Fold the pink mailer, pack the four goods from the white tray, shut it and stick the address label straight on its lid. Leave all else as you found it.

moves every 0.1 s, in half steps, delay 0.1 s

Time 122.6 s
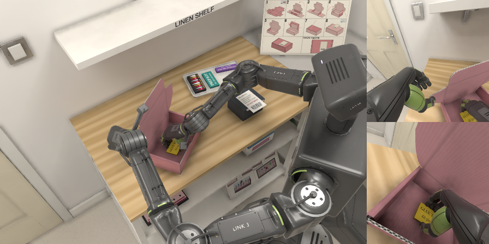C550 R475761435499600501408499538044t514517624i521575625m504576625r488572622l473573610e552706480 L443706408519586547592501460028t515474624i521431625m504431625r487431621l473430609e492683310

R503498501500500500500
hold
Rt502521496m500495500r500497499
Rt503522495i500490498m500492498r500497499l499497500
Rt503520496m500492499
Rt501510498i500495499m500496499r500500501l500499500
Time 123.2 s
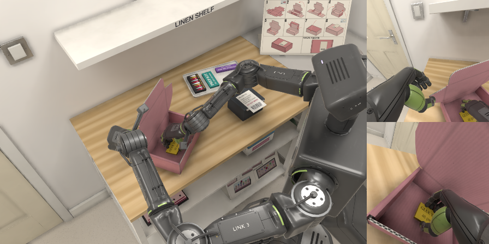C550 R475760434498600501408498538040t514519624i521572625m504575625r488569621l473572610e552706480 L443706408519586547592501460028t515474624i521431625m504431625r487431621l473430609e492683310

Rt500499500i500501500m500500499r500502501l501502500
Rt500497500i500502500m500503500r500505500l501505500
Rt500496500i500505500m500505500r500506500l500507500
Rt500492500i500510501m500509501r500511500l500510500
Ri500512501m500508501r500511500l500508500
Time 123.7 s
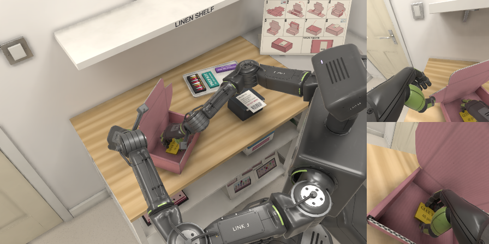C550 R474760434498600501408498538046t514515624i521574624m504578625r488574621l473576610e552706480 L443706408519586547592501460028t515474624i521431625m504431625r487431621l473430609e492683310

Rt501496500i500511500m500504500l500506500
Ri500507500l500504500
Ri500501500m500499500
Ri500497500
hold
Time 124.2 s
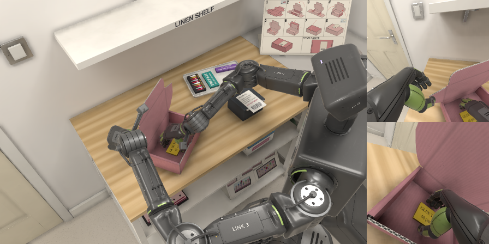C550 R475761435499600501408499538060t515510624i521587625m504584625r488583621l473586610e552706480 L443706408519586547592501460028t515474624i521431625m504431625r487431621l473430609e492683310

hold
R503458501497500499500
R503396503r500501500
R507384506
R510422509499498498500e503456514
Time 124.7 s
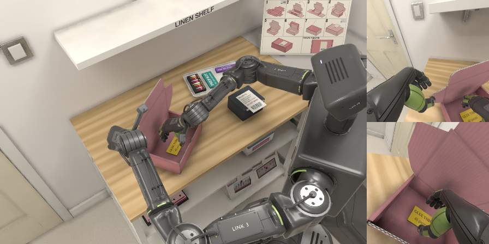C550 R475747435499600500408499538059t515510624i521584625m504583625r488584621l473586610e552702482 L443706408519586547592501460028t515474624i521431625m504431625r487431621l473430609e492683310

R520462535499490498500
R532482573500478500500
R550494609500466500500
R564498634500458500500
R571498646498458501500e635490586
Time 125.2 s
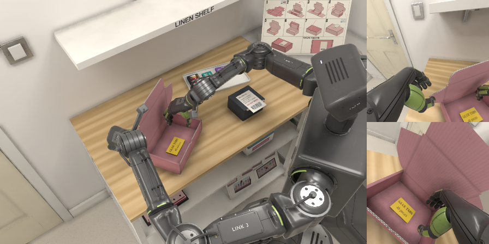C550 R483740453500600501402500520059t515510624i521584625m504583625r488584621l473586610e564696495 L443706408519586547592501460028t515474624i521431625m504431625r487431621l473430609e492683310

R572496650498458501500e632490565
R569496647500462500500e618492545
R562502639500468500500
R557508632500474500500
R558516634501474497500
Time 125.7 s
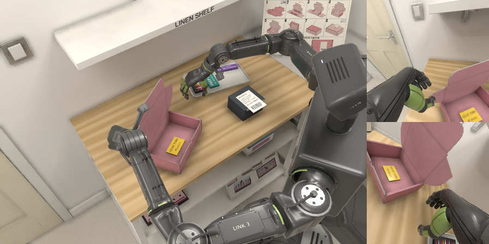C550 R500740492499600499401499486059t515510624i521584625m504583625r488584621l473586610e596694511 L443706409519586547592501460028t515474624i521431625m504431625r487431621l473430609e492683310

R558522634501476497500
R556528631500478500500
R549534618500482500500
R543538601502486499500
R533546575502490499500
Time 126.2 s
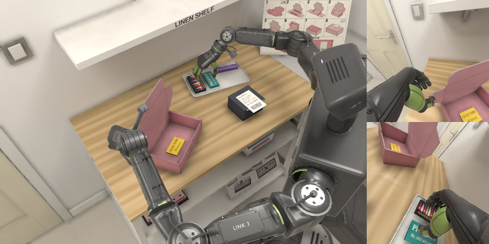C550 R514748526500600499405500467059t515510624i521584625m504583625r488584621l473586610e606698512 L443706409519586547592501460028t515474624i521431625m504431625r487431621l473430609e492683310

R524552551e485516495
R515542528e490512495
R508518510e494502500
Re496498501
hold
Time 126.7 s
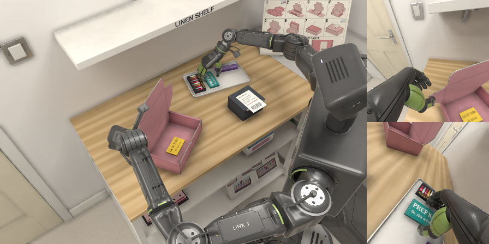C550 R518757536500600499407500464059t515510624i521584625m504583625r488584621l473586610e604701512 L443706409519586547592501460028t515474624i521431625m504431625r487431621l473430609e492683310

hold
hold
R501504497
R502512495
R502518493
R502518495
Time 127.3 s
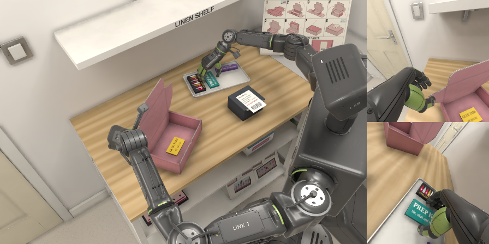C550 R518759536500600500407500464059t515510624i521584625m504583625r488584621l473586610e604701512 L443706409519586547592501460028t515474624i521431625m504431625r487431621l473430609e492683310

R501512497m500501500
hold
hold
hold
R501504497501500497500t500506500i500495500m500495500r500495500l499497500
hold
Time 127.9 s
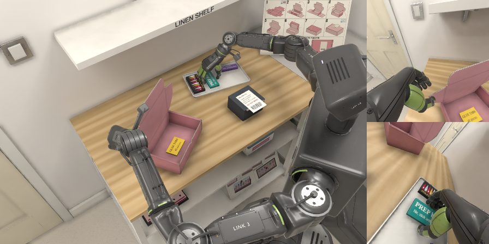C550 R518761536499600499406499465058t515510624i521584625m504583625r488584621l473586610e604702511 L443706409519586547592501460028t515474624i521431625m504431625r487431621l473430609e492683310

Ri500495500m500495500r500495500
Rt500504500i500495500m500495500r500495500l500497499
Rt500504500i500495500m500495500r500495500
Rt500501500i500500501m500501500r500495500l500494500
Rt500509499i500498500m499500500r500499500
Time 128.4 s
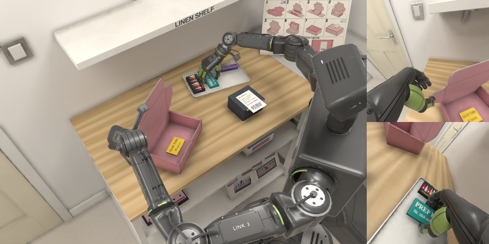C550 R517761536499600500406499465047t515515624i521577625m504577625r488577621l473580609e604702511 L443706409519586547592501460028t515474624i521431625m504431625r487431621l473430609e492683310

Rt501518497i500494499m500498499r500499500
Rt501523496i500490498m500495499r500498500
Rt501521496
Rt501521496i500487498m500493499l500497500
hold
Rt500521496r500496499
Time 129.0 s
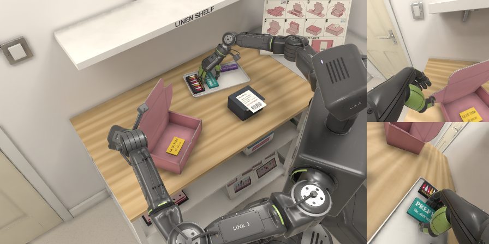C550 R518761536499600500406499465045t516518624i521577625m504577625r488577622l472575610e604702511 L443706409519586547592501460028t515474624i521431625m504431625r487431621l473430609e492683310

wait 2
R502460495
R498420488499504498500
R483414461500510500500
R471438423500516500500
R456454390500524500500
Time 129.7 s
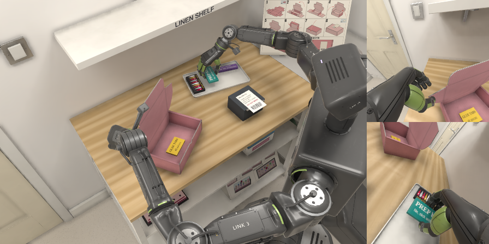C550 R516749532500600500405500468044t516517624i521577625m504577625r487576621l472573610e607698512 L443706409519586547592501460028t515474624i521431625m504431625r487431621l473430609e492683310

R445462367500532500500
R439470350500534500500e465482498
R436476343501536502500e442484494
R439484352499534503500
R440490360498534501500
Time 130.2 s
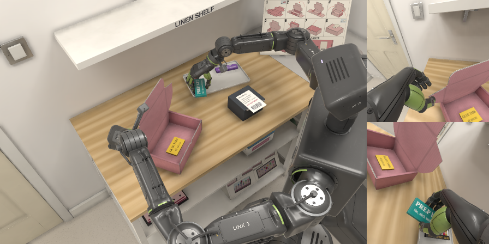C550 R502740497501600501400501495044t516517624i521577625m504577625r487576621l472573610e601693512 L443706409519586547592501460028t515474624i521431625m504431625r487431621l473430609e492683310

R440494365498534501500
R439496363500536500500e376504449
R440498365500536500500e369500432
R442498370501532502500t499522495r501497500e378500422
R451500388499524503500e400504423
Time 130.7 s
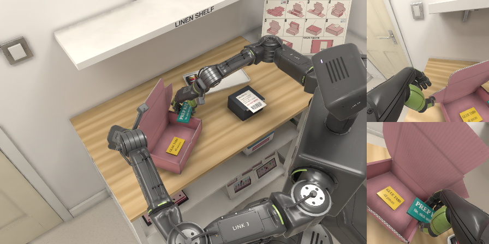C550 R486739460501600500404501526044t516517624i521577625m504577625r487576621l472573610e572694501 L443706409519586547592501460028t515474624i521431625m504431625r487431621l473430609e492683310

R461508410498514501500e424508430
R473556435500508500500e452530446
R484598457e471552458
R495592481e491550478
R502556493
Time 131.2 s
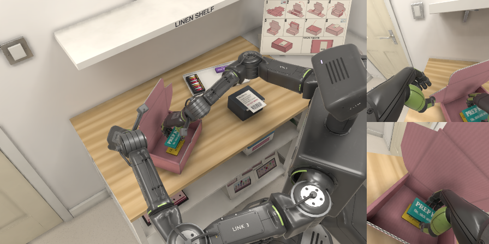C550 R476751438500600500408500539044t515518624i521577625m504577625r488577622l472573610e554700484 L443706408519586547592501460028t515474624i521431625m504431625r487431621l473430609e492683310

R504522500
hold
hold
hold
hold
hold
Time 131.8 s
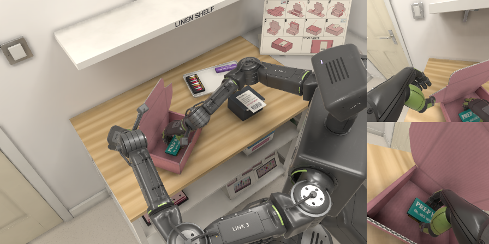C550 R476758437500600500408500539044t515518624i521577625m504577625r488577622l472573610e554704483 L443706408519586547592501460028t515474624i521431625m504431625r487431621l473430609e492683310

R503498503
R504498505
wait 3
Rt500512498i500493499m500496499r500498500
Rt500501500i500499500m500499500r500499500
Rt500498500i500502500m500502500r500502500l500502500
Rt500497500i500504500m500504500r500504500l500505500
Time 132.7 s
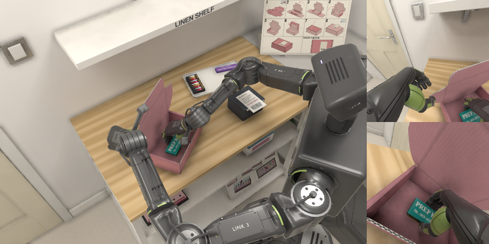C550 R476758438500600500408500539046t515516624i521577625m504577625r488577622l472573610e554704483 L443706408519586547592501460028t515474624i521431625m504431625r487431621l473430609e492683310

Rt500494500i500507500m500507500r500507500l500512500
Rt500494500i500506500
Rt500496500i500503500m500502500
Rt500499500
Rt500501500i500499500
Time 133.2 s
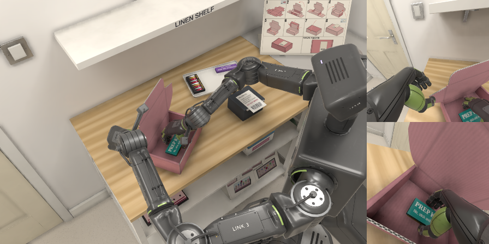C550 R476758438500600500408500539059t515510624i521584625m504583625r488584622l472585610e554704483 L443706408519586547592501460028t515474624i521431625m504431625r487431621l473430609e492683310

hold
R503468501
R501408502
R503386507500498500500t500496500i500504500m500504500r500504500l501502500e499438513
R510422515500494500500e510456520
R523468543500488500500
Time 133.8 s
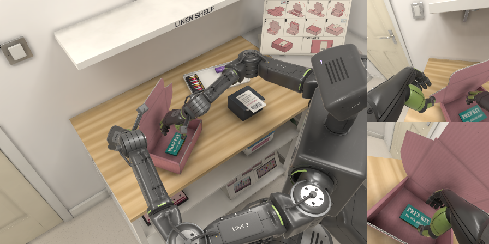C550 R477742438500600500407500538061t515509624i521585625m504585625r488586622l473587610e554697485 L443706408519586547592501460028t515474624i521431625m504431625r487431621l473430609e492683310

R539490581499476498500l499503499
R555494616499466498500
R567496642498458501500e630492590
R571498648498456501500
R568496645500460500500
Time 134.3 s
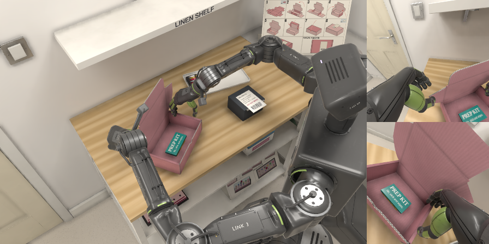C550 R489740466500600500401500510066t515507624i521587625m504587625r488588622l472590609e575694503 L443706409519586547592501460028t515474624i521431625m504431625r487431621l473430609e492683310

R558500641500464500500
R541508636500468500500
R522518637500472500500
R509530642502472499500
R503536636502476499500
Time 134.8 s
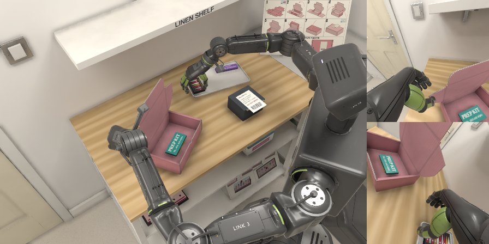C550 R499742504500600499402500480066t515507624i521587625m504587625r488588622l472590609e598695511 L443706409519586547592501460028t515474624i521431625m504431625r487431621l473430609e492683310

R500542618502480499500
R505548592502486499500
R513556562
R515548535
R510524515
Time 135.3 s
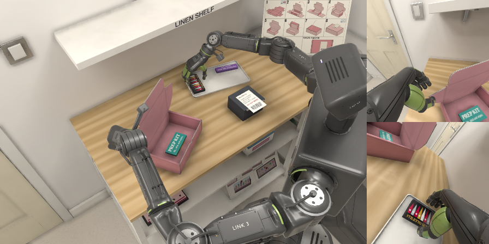C550 R500756529501600499405500467066t515507624i521587625m504587625r488588622l472590609e590702508 L443706409519586547592501460028t515474624i521431625m504431625r487431621l473430609e492683310

Re496496500
hold
hold
hold
hold
hold
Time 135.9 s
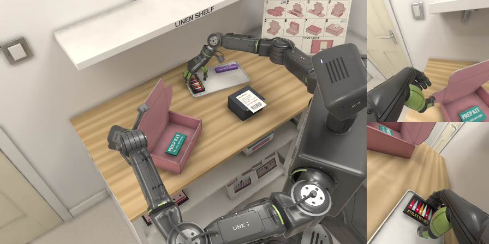C550 R501757530501600500405500468066t515507624i521587625m504587625r488588622l472590609e589702508 L443706409519586547592501460028t515474624i521431625m504431625r487431621l473430609e492683310

R500496496
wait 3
R501500497
R503504497500498500500
R505506496
R503504497
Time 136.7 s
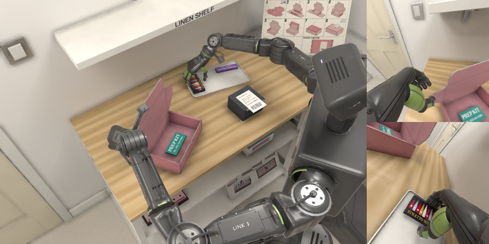C550 R501758530500600500406500467066t515507624i521587625m504587625r488588622l472590609e589703508 L443706409519586547592501460028t515474624i521431625m504431625r487431621l473430609e492683310

R506504498
R508502499
R511498502
R511496502
R511498502
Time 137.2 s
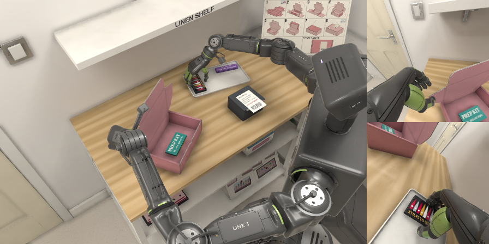C550 R502759530501600500406501467066t515507624i521587625m504587625r488588622l472590609e591703508 L443706409519586547592501460028t515474624i521431625m504431625r487431621l473430609e492683310

R511500502
R511500502
R511500502
R511500500
R506498500
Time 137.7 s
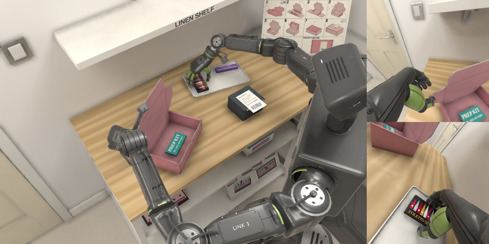C550 R505760531501600500406501467066t515507624i521587625m504587625r488588622l472590609e593703509 L443706409519586547592501460028t515474624i521431625m504431625r487431621l473430609e492683310

hold
hold
R501490497
R501482497
R497478497501502502500
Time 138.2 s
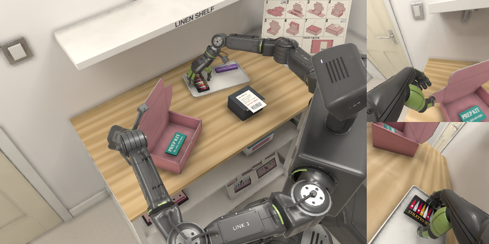C550 R505759531501600500406501467066t515507624i521587625m504587625r488588622l472590609e594703509 L443706409519586547592501460028t515474624i521431625m504431625r487431621l473430609e492683310

R494482496499504503500
R497494497
R499506498
R499518498
R501522497
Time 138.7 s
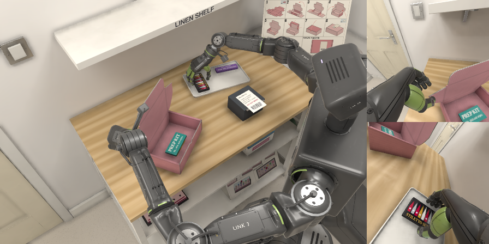C550 R504758531500600499405499468066t515507624i521587625m504587625r488588622l472590609e594703509 L443706409519586547592501460028t515474624i521431625m504431625r487431621l473430609e492683310

R503516497
hold
R502498499
Rt500505500i500494500m500495500r500495500l500493501
hold
Rm500495500l500494500
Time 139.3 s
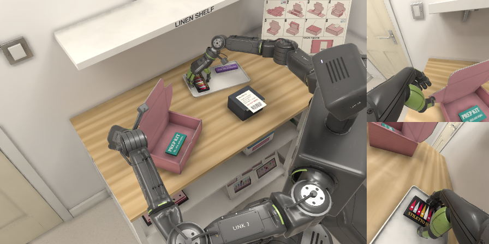C550 R504761531499600499405499468064t515507624i521586625m504587625r488587622l472589609e593704509 L443706409519586547592501460028t515474624i521431625m504431625r487431621l473430609e492683310

Rt500504500i500495500m500495500r500495500l500496500
Rt500499500i500495500m500495500r500495500l500496500
Ri500500501m500495500r500495500l500495500
Rt501506500i500499500m501500500r500496500l500497500
Rt501517499i500496500m501500500r500498500
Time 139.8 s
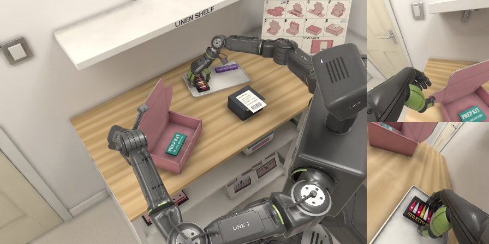C550 R504761531499600499405499468056t515509624i521580626m504580625r488579622l472579609e593704509 L443706409519586547592501460028t515474624i521431625m504431625r487431621l473430609e492683310

Rt501525497i500491499m500498499
Ri500489499m500495499r500497499
Rt500523496i500487498m500493499r500497499l500498500
Rm500492499
Rm500493499
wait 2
R500456496
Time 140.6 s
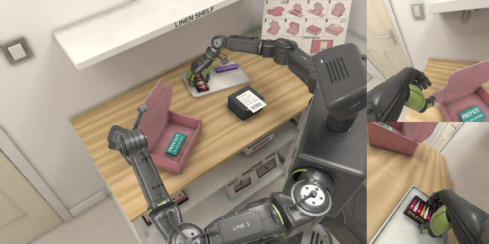C550 R504761531499600499405499468052t516513625i521580625m504580625r488580622l472576609e593704509 L443706409519586547592501460028t515474624i521431625m504431625r487431621l473430609e492683310

R499416487502502499500
R498412460503510501500
R495436425500518500500
R490452390500526500500e531472509
R485458365498532501500e517470506
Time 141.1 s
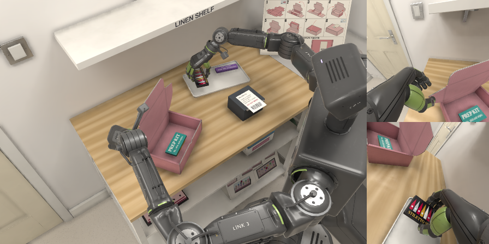C550 R504746523500600500403500475052t516513625i521580625m504580625r488580622l472576609e599698511 L443706409519586547592501460028t515474624i521431625m504431625r487431621l473430609e492683310

R478468352498534501500
R471476351498534501500t499522496
R461484359498534501500
R455492371498532501500
R449496376498532501500e394500463
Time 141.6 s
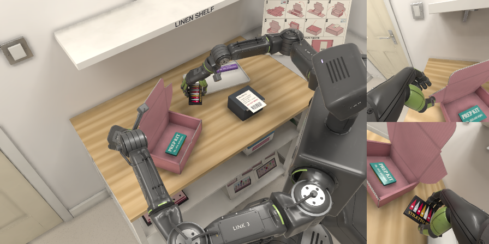C550 R498739486500600500400500505052t515513624i521580625m504580625r488580622l472576609e594694511 L443706409519586547592501460028t515474624i521431625m504431625r487431621l473430609e492683310

R446496375498532501500e385496452
R444494376500530500500
R446498381500526500500
R454498396500520500500
R465508413500512500500
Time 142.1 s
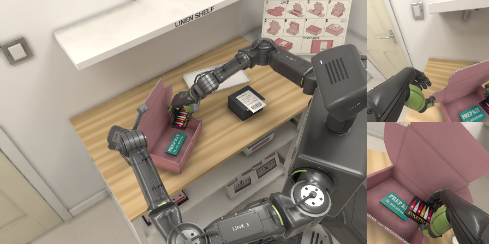C550 R483738453500600500405500532052t515513624i521580625m504580625r488580622l472576609e565694496 L443706408519586547592501460028t515474624i521431625m504431625r487431621l473430609e492683310

R475544435500506500500e453520449
R485582454e469540458
R493576477e486540475
R500546494e499526492
R503518501
